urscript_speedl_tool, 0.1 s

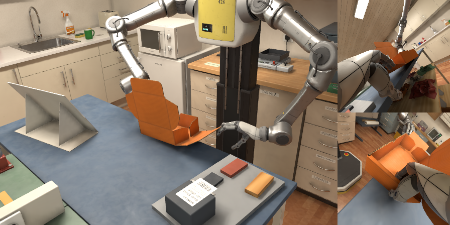R -139 733 1315, -6 100 4, 80 7 -60, 3, tips 17 39 133, 24 59 133, 6 58 134, -11 55 130. L 218 715 1134, -70 68 22, 65 73 -21, 80, tips 11 -2 134, 25 -98 135, 7 -97 136, -11 -99 131. Base. Camera 1592, -3 45 89, 100 6 0

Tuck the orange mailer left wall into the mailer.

speedl(in_tool([0.000, 0.000, 0.000, 0.00, 0.00, 0.00]), a=5) # right
rq_move(255) # right
set_thumb([0.000, 0.000, 0.000]) # right
set_index([0.000, 0.000, 0.000]) # right
set_middle([0.000, 0.000, 0.000]) # right
set_ring([0.000, 0.000, 0.000]) # right
speedl(in_tool([-0.011, -0.136, -0.031, -0.12, 0.31, 0.28]), a=5) # left
rq_move(68) # left
set_thumb([0.002, -0.015, 0.000]) # left
set_index([0.000, 0.011, 0.000]) # left
set_middle([0.001, 0.009, 0.000]) # left
set_ring([0.000, 0.010, 0.000]) # left
set_base([0.000, 0.000, 0.00])
